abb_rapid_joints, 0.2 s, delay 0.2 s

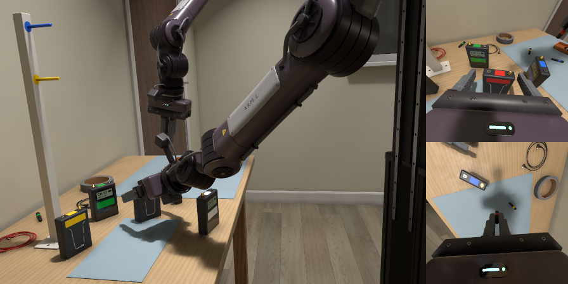R joints 80 51 -123 95 -50 -22 -115, 452 -322 939, 15 -17 -97, 90 -38 21, 8. L joints 23 1 -71 41 8 12 -150, 506 -140 852, 59 -70 -41, -76 -65 0, 95. Torso joints 945. Base. Camera 400 689 1145, -7 -97 -22, -99 9 -6
T_ROB_R: MoveAbsJ [80.4,51.1,-122.7,94.7,-50.2,-22.3,-114.6], vmax, fine, tool0;
T_ROB_R: g_MoveTo 8.0;
T_ROB_L: MoveAbsJ [22.9,0.6,-70.9,41.2,7.9,11.7,-150.4], vmax, fine, tool0;
T_ROB_L: g_MoveTo 94.9;
Set_torso [944.6];
Set_base [0.0,0.0,0.0];

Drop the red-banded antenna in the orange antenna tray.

T_ROB_R: MoveAbsJ [71.4,64.7,-119.1,93.3,-37.8,-30.4,-89.4], vmax, fine, tool0;
T_ROB_R: g_MoveTo 0.0;
T_ROB_L: MoveAbsJ [20.5,10.9,-71.2,59.9,7.3,3.0,-150.1], vmax, fine, tool0;
Set_base [0.0,0.2,0.0];
